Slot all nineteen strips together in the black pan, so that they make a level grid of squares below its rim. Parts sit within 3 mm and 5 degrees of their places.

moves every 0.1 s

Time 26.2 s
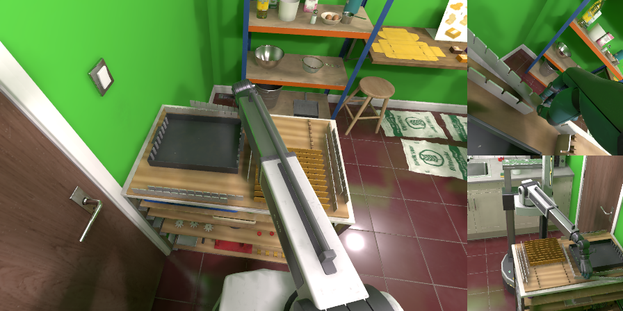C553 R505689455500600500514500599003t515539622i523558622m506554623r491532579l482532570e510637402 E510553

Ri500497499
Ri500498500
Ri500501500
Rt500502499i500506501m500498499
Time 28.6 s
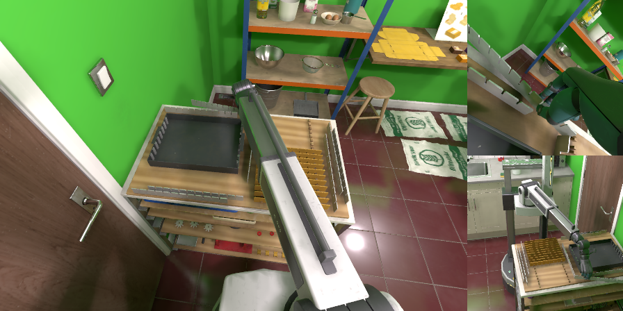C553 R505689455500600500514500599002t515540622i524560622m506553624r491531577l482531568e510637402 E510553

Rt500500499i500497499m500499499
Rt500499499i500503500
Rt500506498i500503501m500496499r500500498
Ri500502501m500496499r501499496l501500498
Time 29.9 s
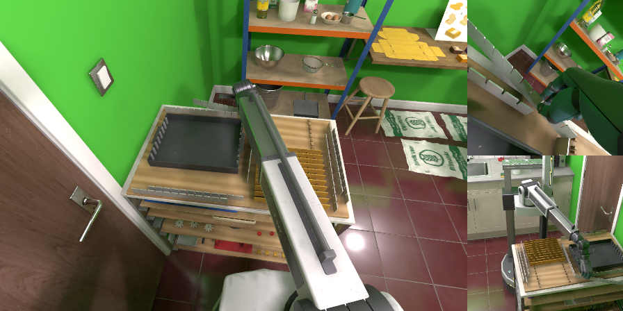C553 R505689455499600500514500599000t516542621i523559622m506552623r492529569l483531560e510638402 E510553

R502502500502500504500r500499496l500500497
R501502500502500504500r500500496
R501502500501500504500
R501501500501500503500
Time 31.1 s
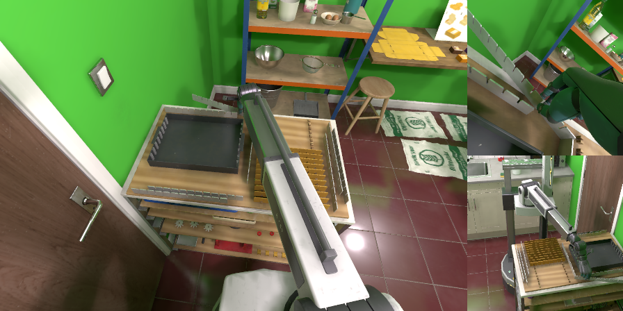C553 R505690455492600503510497600000t516542622i523559622m506552624r492529564l483531557e514640400 E510553

R502501501500493501500
R502501501500492501500
R501500500500492500500
R501500500500493500500
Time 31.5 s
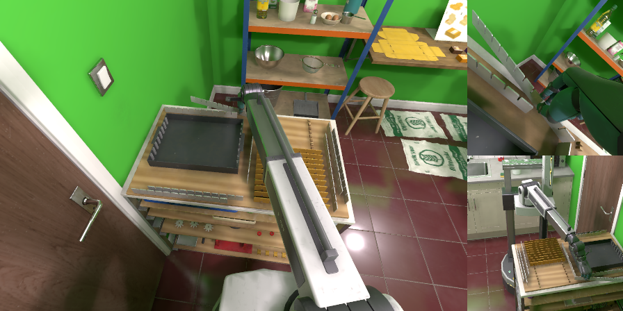C553 R505690455491600503499497600000t516542622i524559622m506551623r492529564l483531557e517640401 E510553

hold
hold
R501500500500499500500
hold
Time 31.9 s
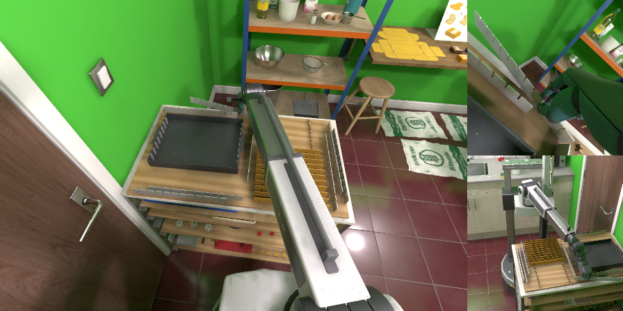C553 R505690455491600502496497600000t516542622i524559622m506551623r492529564l483531557e518640401 E510553

hold
hold
hold
R501501500
hold
Rt498511496i499495499
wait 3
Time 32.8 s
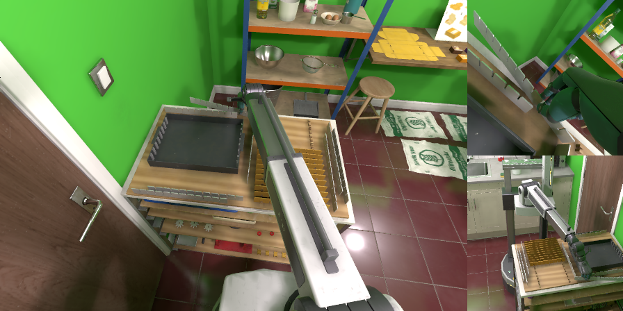C553 R505690455491600502496497600000t516542622i523559622m506551623r492529564l483531557e518640401 E510553

R502501500499498500500
R502501500499495500500
R502501500500493500500
R502501500500492500500
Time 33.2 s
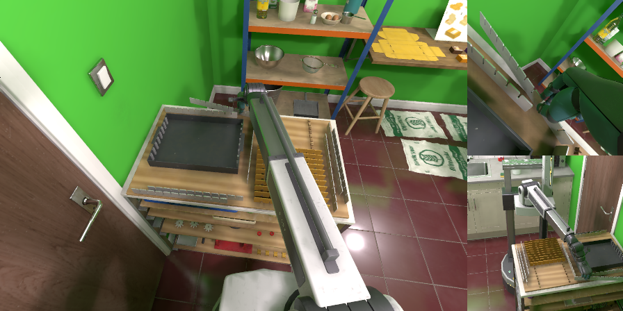C553 R505690455491600501489498599000t516541622i523559622m506551623r492529564l483531557e519640402 E510553

R501501501500492500500
R501501501500492500500
R501501500500493500500
R501501500500495501500m500494497
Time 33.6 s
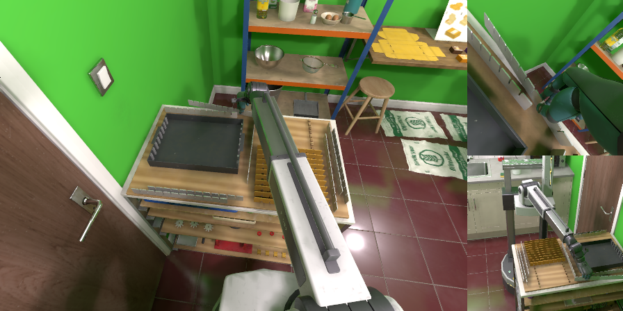C553 R505690455491600501479497598000t516541623i523559622m506550623r492529564l483531557e522640403 E510553

hold
hold
hold
R504501500
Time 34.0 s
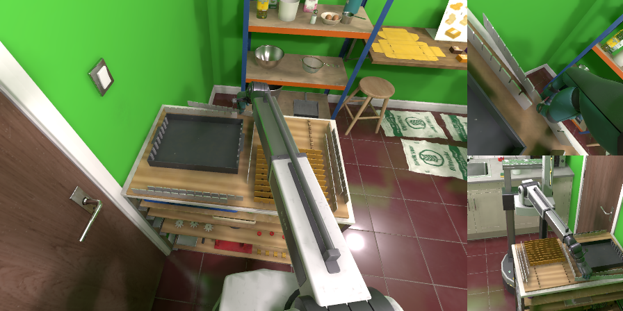C553 R505690455490600501478497597000t516541623i523559622m506551623r492529564l483531557e523640403 E510553

R506501499
R507501499499499499500
R507501499
R506501500500500500500t497512495
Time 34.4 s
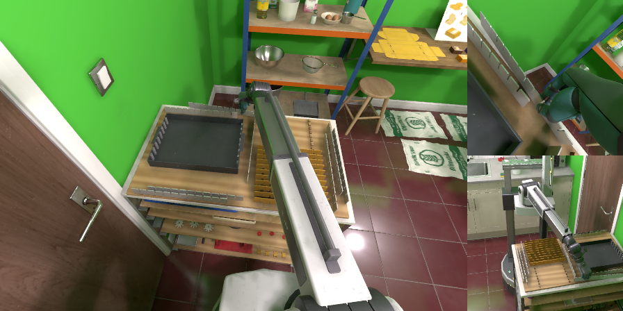C553 R507690454491600500477498597000t516541622i523559622m506551623r492529564l483531557e524639403 E510553

hold
hold
hold
R505501500500498500500
R509501499500496500500
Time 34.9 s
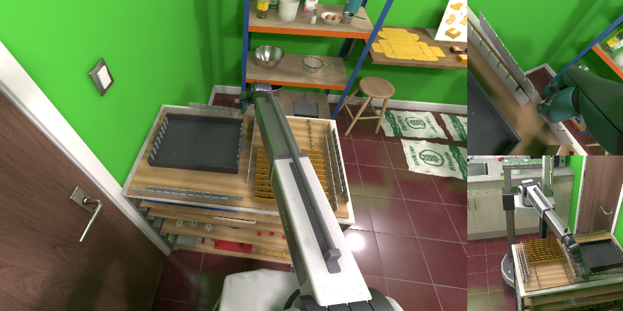C553 R508690454491600500477497597000t516541622i523559622m506551623r492529564l483531557e525640403 E510553

R511501499500496500500
R510501499500496500500
R506501500
hold
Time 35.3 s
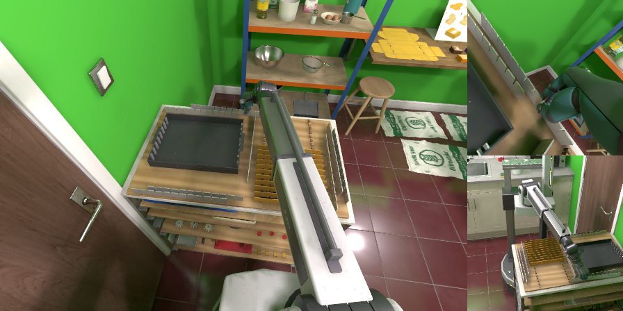C553 R511690454491600500472497596000t516541622i523559622m506551623r492529564l483531557e529640403 E510553

hold
R504501501500498500500
R506501501500496500500
R507501501499495500500
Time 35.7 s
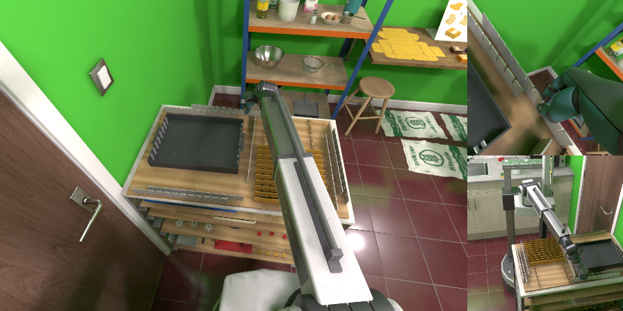C553 R512690454491600500469497595000t516541622i523559622m506551623r492529564l483531557e530640404 E510553

R506501501499496500500t496511495m500495497
R504501501500497500500
hold
hold
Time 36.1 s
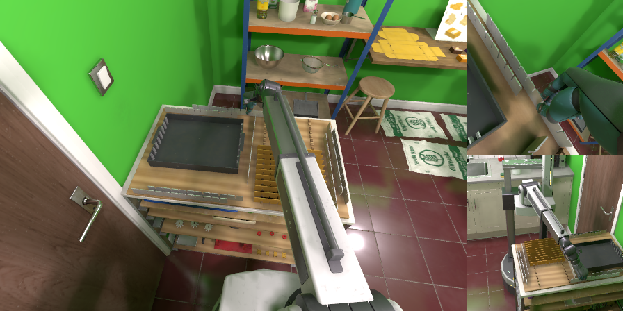C553 R513691454491600499465498594000t516541622i523559622m507551623r492529564l483531557e532640405 E510553

R506501500
R510501500
R512501500
R512501499
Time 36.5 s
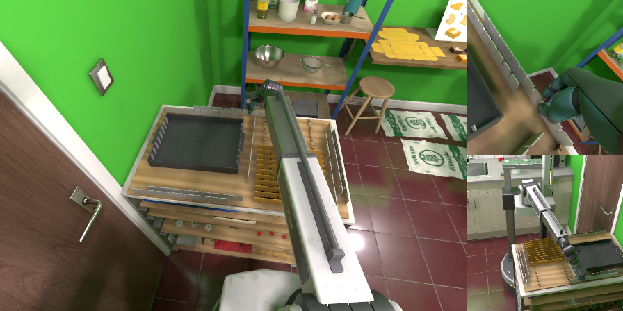C553 R516691454491600499465498594000t516541622i523559622m507551623r492529564l483531557e534640405 E510553

hold
R504501500
hold
hold
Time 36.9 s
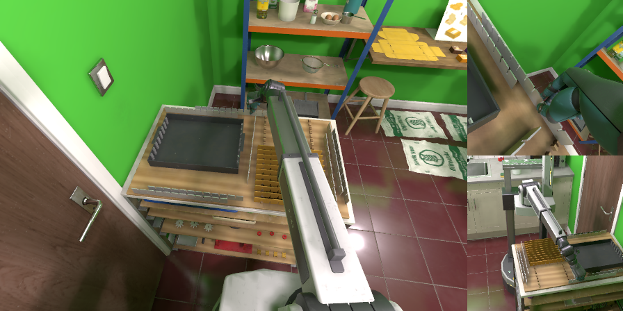C553 R517691454491600499465498594000t516541622i523559622m507551623r492529564l483531557e536640405 E510553

R507501499
R512501499
R515501499
R515501499
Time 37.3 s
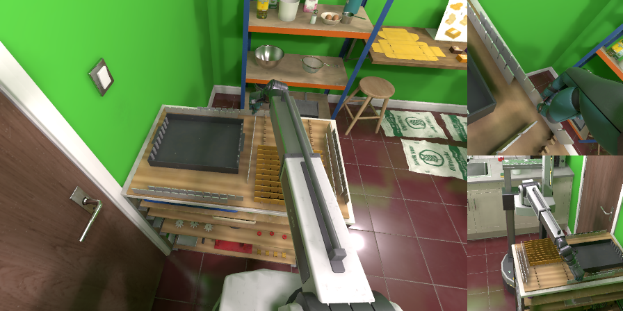C553 R521691454491600499465498594000t516542622i523559622m507551623r492529564l483531557e539640404 E510553

R516501498
R515501498
R510501499
hold
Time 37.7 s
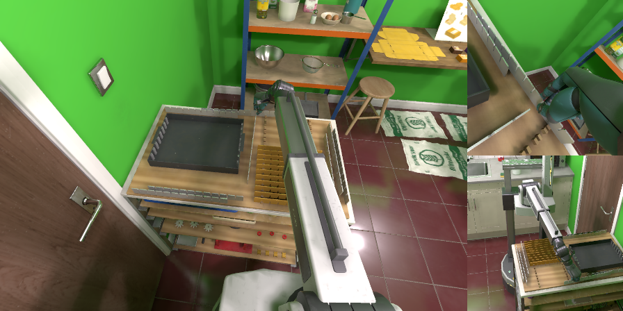C553 R526691453491600499465498594000t516542622i523559622m507551623r492529564l483531557e543640403 E510553

hold
hold
R501501501500503500500
R501500501500506499500
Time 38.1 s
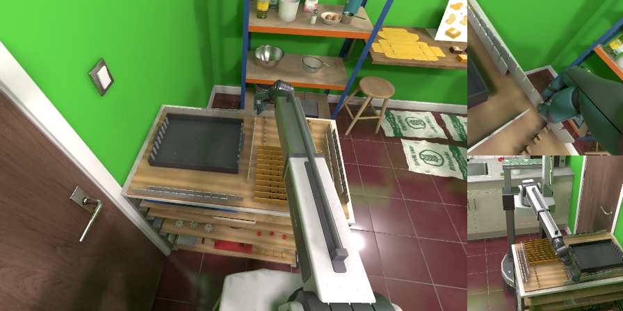C553 R526691453491600499468498595000t516542622i523559622m507552623r492529564l483531557e543640403 E510553

R501500500500507498500
R501500500500508498500t497508496i500497499m499496498
R501500500500508498500t499503499i500499500m500498499
R501499500500509498500t501500500i500501500m500499500r500500501
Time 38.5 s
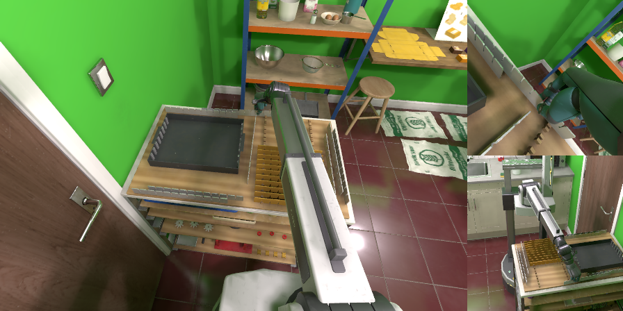C553 R526690453494600500479499598000t516541622i523558622m507553623r492529564l483531557e539639401 E510553

R501499500499511498500t500499500m500500499r500500501
R500499500499512497500i500502501m500500499r500500499
R500498501500513497500t499499499m500501499r500500499
R500498501500513497500t500497500i500504501m500503500
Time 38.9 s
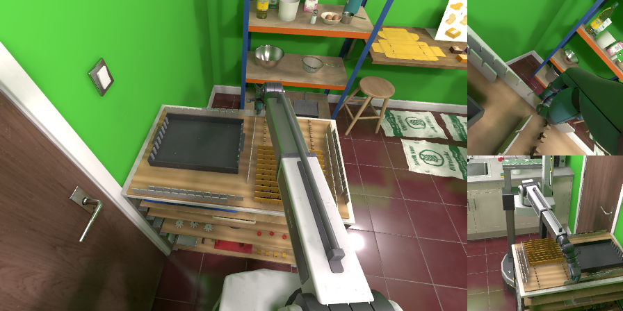C553 R526690453497600500497500600004t516539622i523560622m507554623r492529565l483531557e534638400 E510553

R501498500500511497500t500497500i500502501m500503500
R499499500500509498500t500498500i500501500m500502500
R492500500500506499500i500499500m500503500r499501506l500499504
R485500501i500498500m499503500r499501507l500500504
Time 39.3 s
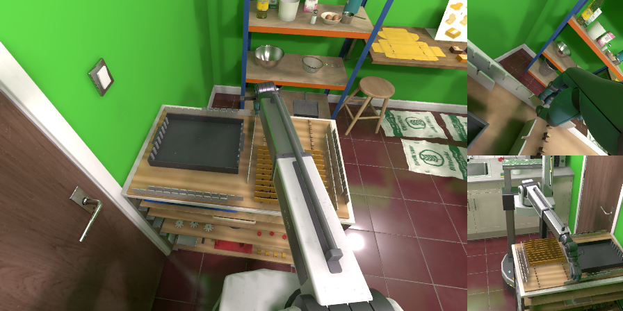C553 R523690453500600500508500600008t516537622i523562623m507558623r492529568l483530559e528638400 E510553

R481500501m499502500r499501505l500501509
R479500502t499499500i500498500r500501507
R478500502r500500505l499501505
R478500502r500501503l499501504
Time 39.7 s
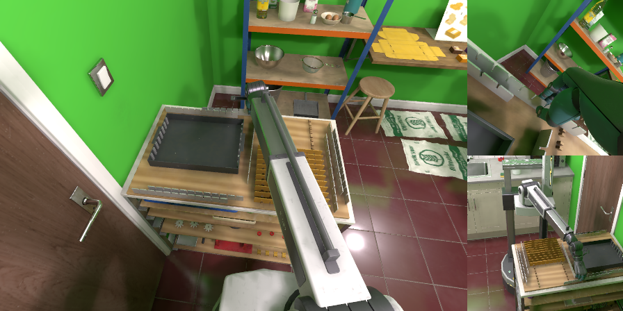C553 R514690454500600500508500600009t515536622i523560622m506559623r492530576l482532566e520638401 E510553

R480500501r500501502l500501504
R484500501
R490499501
hold
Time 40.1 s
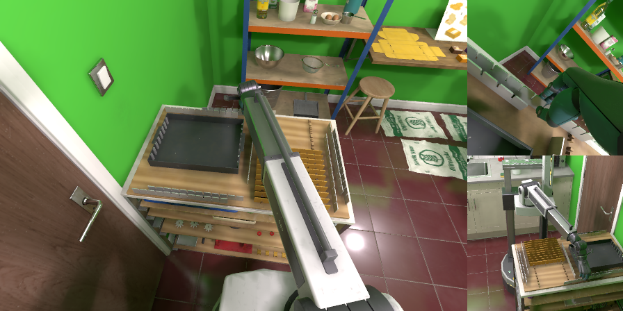C553 R508690454500600500508500600009t515536622i523559622m506559623r492531577l482532569e514638401 E510553

Rl500500501
hold
R501500500l500500501
R498500499
R496499499
R495499499
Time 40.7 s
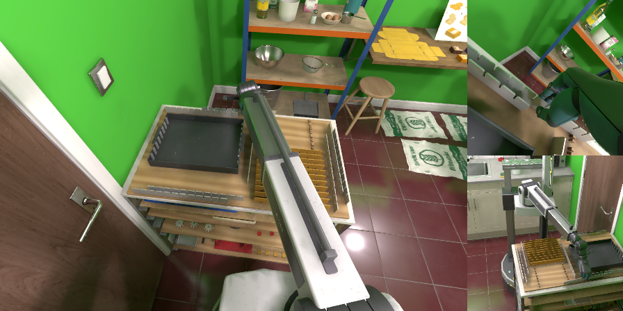C553 R507690454500600500508500600009t515536622i523559622m506559623r492531578l482532570e513638401 E510553

R496499500
R498500500r499500500
hold
Rt500502500i500499500m500498500
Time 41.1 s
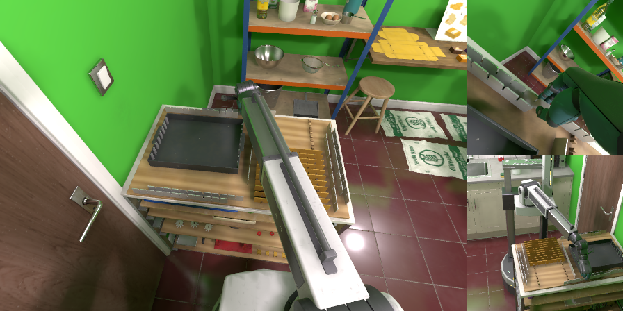C553 R506690454500600500508500600009t515536622i523559622m506559623r491531578l482532570e512638401 E510553

Rt500503499m500498499
Rt501505499i500498500m500497499r500499497l501500498
Rt500499500i501500500m500499500r501500500l501500501
Rt500503499i500499500m500498500r500500499l501500500
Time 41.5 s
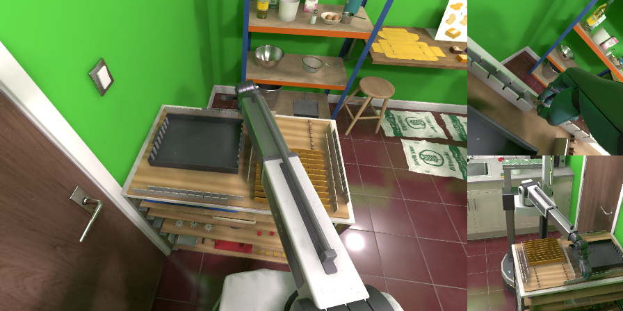C553 R506690454500600500508500600003t515539621i523558622m506557622r491531577l482532569e512638401 E510553

Rt500499501m500500501r500500501l500500502
Ri500499500
Rm500501500
hold
Rt500502500i500499500m500497500l501501500
Rt500505500i500496499m500495500
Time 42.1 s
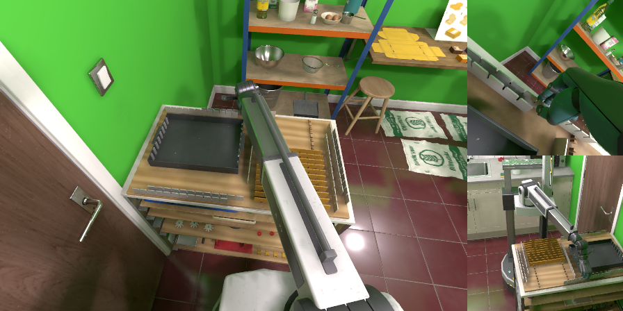C553 R506690454500600500508500600002t515539622i524557622m506556623r491531578l482532570e512638401 E510553

Rt500505500i500495499m500495500
Rt500501499i500498499m500498499
Rt500506497m499497498r500500498l501500499
Rr500499496l501499497
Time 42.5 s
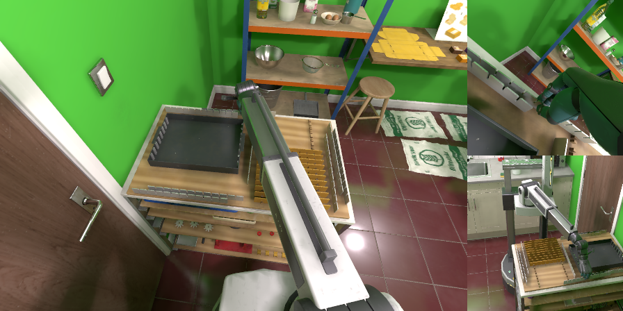C553 R506690454500600500508500600000t515540622i524555621m506554623r491531578l482532569e512638401 E510553

Rt501507498i499499500m500496499l501499496
Rt501508497i499497499m500495498r500499496
Rt502513495i499495498m500493497r500499496l501499497
R501499500t502516493i499493497m499491495r500499496l501500496
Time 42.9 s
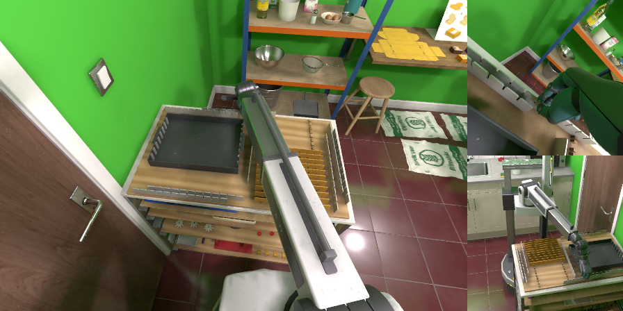C553 R506690454500600500508500600000t515541622i524554621m507554623r492530573l483531565e512638401 E510553

R501495501t502516493i499493498r500499496
R501490501m499491496r500499496l501500496
R501483501r500499496l501500496
R501476502r500499496
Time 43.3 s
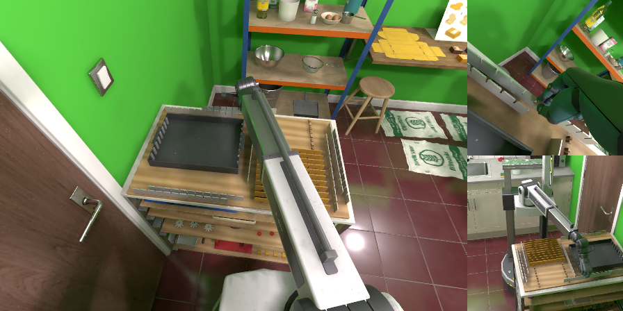C553 R506685454500600500508500600000t515541622i524553621m507553623r492528569l483531560e512635401 E510553

R501474502r500499496l501500497
R501477501
R501486500i498495498r500500497
hold
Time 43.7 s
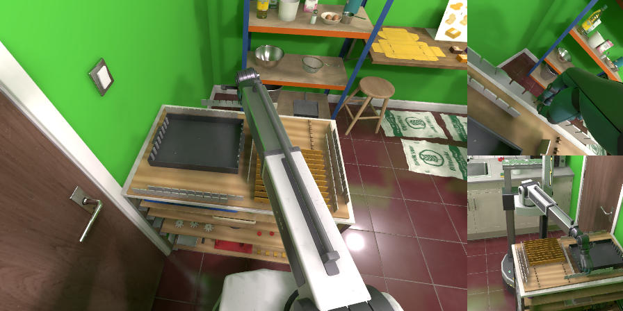C553 R506677455500600500508500600000t515541622i524554621m507553623r492528566l483531557e512627402 E510553

hold
hold
R498490499
R493481496
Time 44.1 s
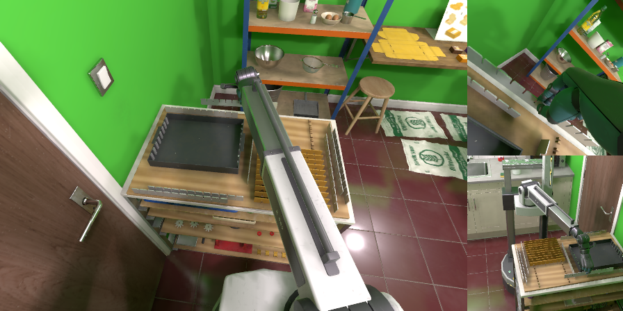C553 R505675454500600500508500600000t515541622i523554621m507553623r492528565l483531557e512626402 E510553

R479482488500500499500
R465490481
R457496477
R455498475500501499500
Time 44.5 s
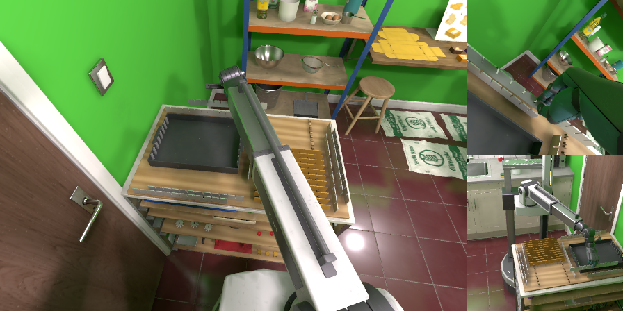C553 R490671447501600500508500600000t515541622i523554621m507553623r492528565l483531557e500622395 E510553

R454499475
R454500475
R457501477
R462502480500501499500
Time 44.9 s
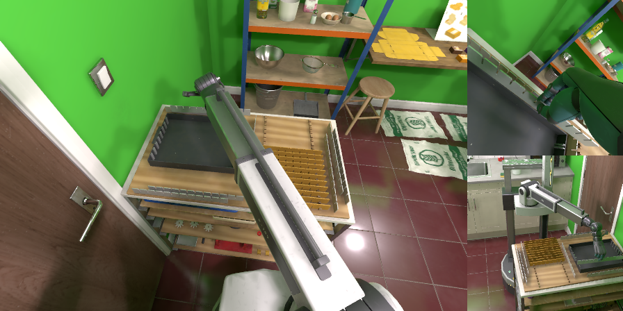C553 R471671437502600501509499600000t515541622i523554621m507553623r492528565l483531557e483622386 E510553

R475507487
R488511493499500500500
R497509498
hold
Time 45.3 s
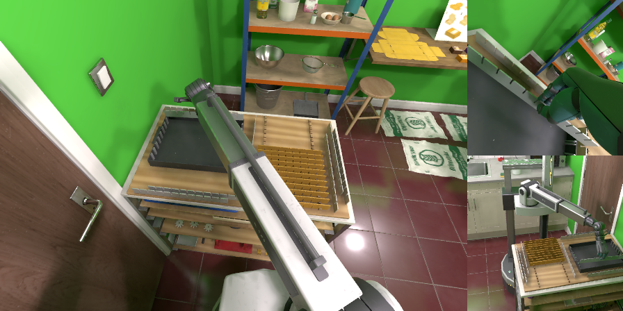C553 R466675434503600500510500600000t515541622i523554621m507553623r492528565l483531557e476625383 E510553

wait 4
R501499501
hold
hold
hold
R501500500501499500500
R501502500
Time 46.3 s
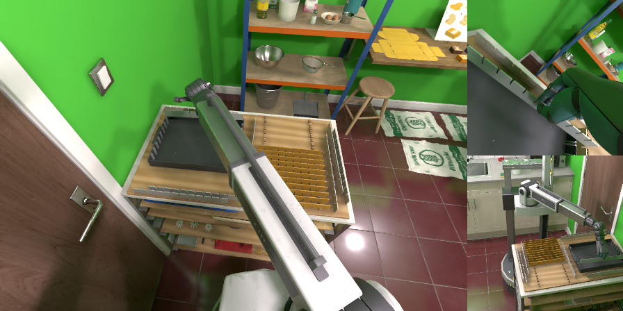C553 R466675434503600500509499600000t515541622i523554621m507553623r492528565l483531557e476625383 E510553

R501504500501499500500
R501505500
R501506500
R501506500
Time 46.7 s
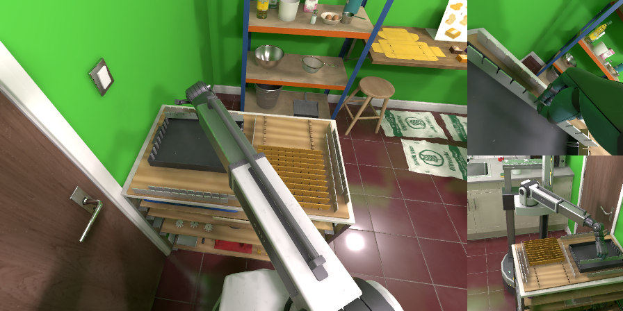C553 R466677434503600501508499600000t515541622i523554621m507553623r492528565l483531557e476627383 E510553

R500505501
R499504501
R499504501
R500503500
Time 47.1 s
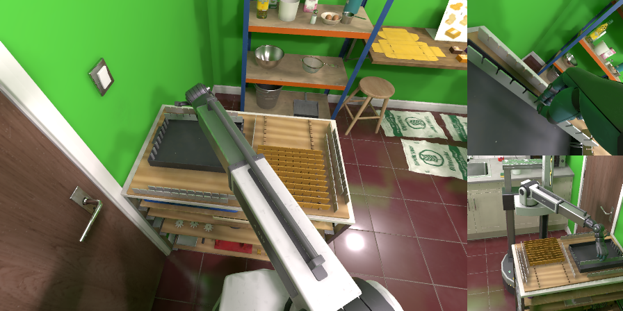C553 R465679434503600501508499600000t515541622i523554621m507553623r492528565l483531557e476629383 E510553

R501502500500500501500
R501502500500500502500
R501503501500500502500
R501504500500500502500
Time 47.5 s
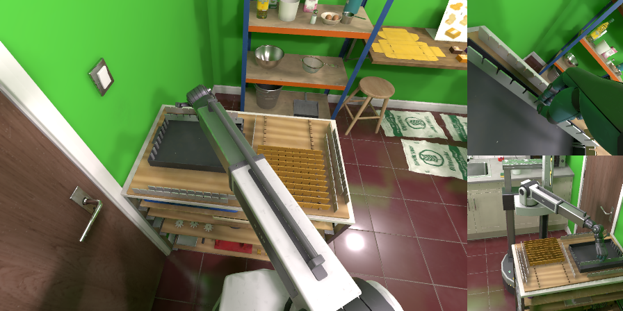C553 R465680434501600501508499600000t515541622i523554621m507553623r492528565l483531557e477630383 E510553

R502505500500500502500
R503505500500500502500
hold
R502501500
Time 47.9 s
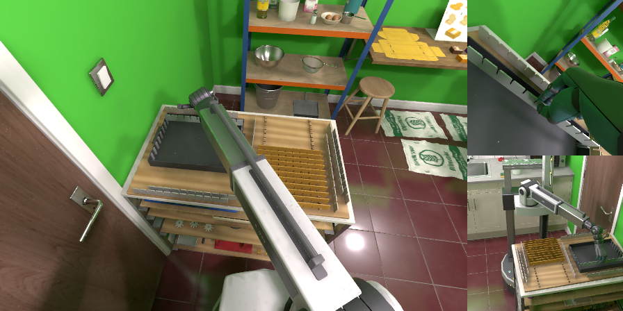C553 R465682434499600501508499600000t515541622i523554621m507553623r492528565l483531557e478632383 E510553

hold
hold
R501506501500500501500i499496499m499491495r500501498
R501512501
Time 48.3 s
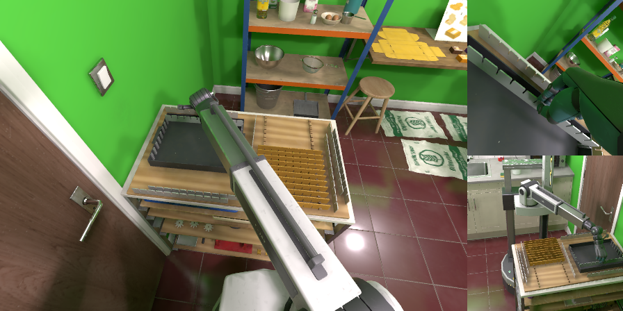C553 R465684434498600501508499600000t515541622i523554621m507553623r492528565l483531557e478632383 E510553

R501514500
R501512500501500501500t501512495i500497499m498493497
R501507500t500504499i500499500m499498499r500500499
R501503500t500499500i500501500m500501500r500499500
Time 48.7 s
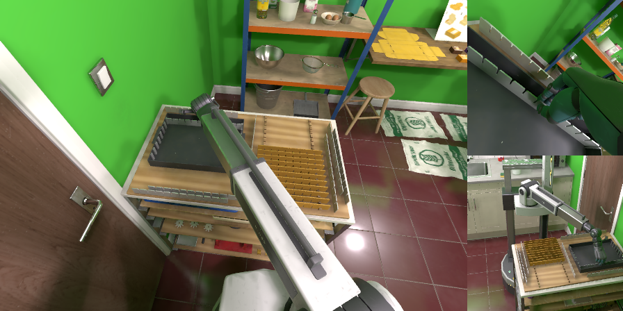C553 R465689434498600502508498600000t515540622i524554621m507554623r492528565l483531557e479637382 E510553

hold
Rt500499499i500501500
Ri500501500m500501499
Rt500497500i500503501m500503500r500501500
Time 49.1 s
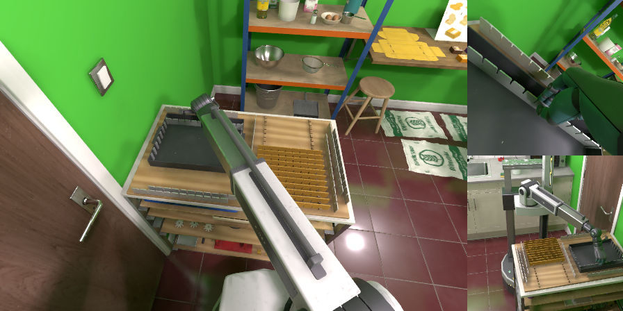C553 R465689434498600502508498600002t515538622i523556621m507555623r493528565l484531557e479637382 E510553

Rm500503500
Rt500498500m500503500r500501502l500500502
Rr499500503l499500505
Rm499501500r499502506l499501509
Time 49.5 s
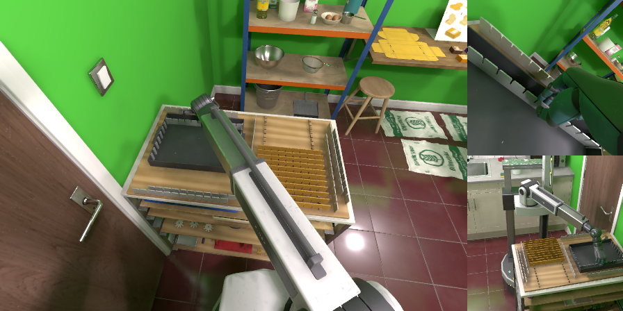C553 R465689434498600502508498600007t515536622i523558622m507558623r492528568l483531560e479637382 E510553

Rr499502506l499501507
Rr500502506l500500504
Rr500500504l500501502
Rr500501503l500501502
R501498501t500498500i500503500m500502500r499501503l500501505
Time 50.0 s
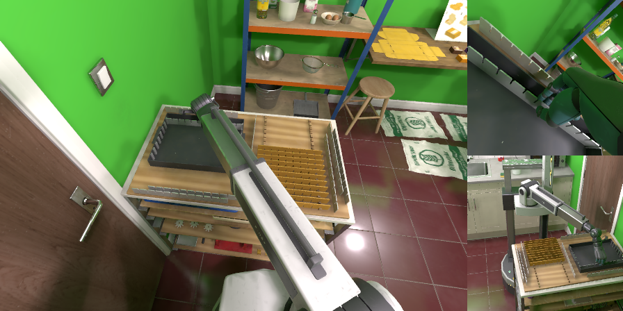C553 R465689434498600502508498600007t515536622i523558622m506559623r492530576l482532566e479637382 E510553

R501489501m500503500
R501479502r500500501
R499471506m500501500
R495469514499501500500
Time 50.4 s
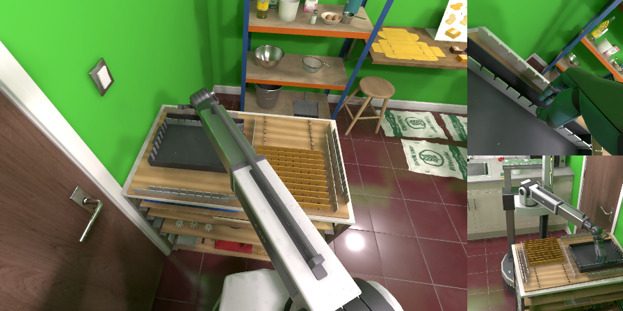C553 R465681435498600502508498600012t515534622i523561623m506561623r491531578l482532570e478631383 E510553

R489477528499502499500
R484488540499503499500
R482501544499503499500
R484510539499503499500
